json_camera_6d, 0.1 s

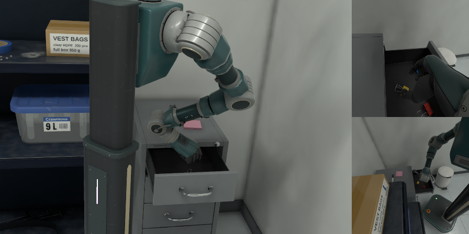R 54 159 1707, 8 64 76, 93 23 -29, 27, tips 16 17 124, 15 76 125, 7 43 74, -10 41 66, -22 40 58. Camera 945, 8 -91 -41
{"arm": {"position": [0.054, 0.159, 1.707], "rotation": [0.359, -0.730, 0.582, 0.930, 0.229, -0.286], "gripper": 0.027, "thumb": [0.016, 0.017, 0.124], "index": [0.015, 0.076, 0.125], "middle": [0.007, 0.043, 0.074], "ring": [-0.010, 0.041, 0.066], "little": [-0.022, 0.040, 0.058]}}

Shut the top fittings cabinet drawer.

{"arm": {"position": [0.066, 0.126, 1.666], "rotation": [0.363, -0.677, 0.641, 0.931, 0.239, -0.275], "gripper": 0.027, "thumb": [0.016, 0.018, 0.124], "index": [0.015, 0.076, 0.125], "middle": [0.007, 0.043, 0.074], "ring": [-0.010, 0.040, 0.065], "little": [-0.021, 0.039, 0.059]}}
